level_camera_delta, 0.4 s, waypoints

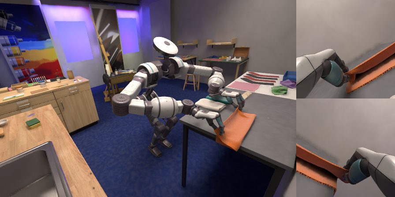R 397 553 670, 42 77 -47, 51 -63 -58, 0, tips 20 47 154, 31 62 155, 4 60 155. L 676 556 940, 40 78 -48, -51 63 59, 0, tips 23 -47 153, 32 -64 155, 5 -57 153. Base. Camera 1407, -3 41 91, 100 8 0

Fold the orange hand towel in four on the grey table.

R497506502499500499500t505533486i497479491m502490495 L498505502499500499500t502471488i497520491m501507496 B500500500
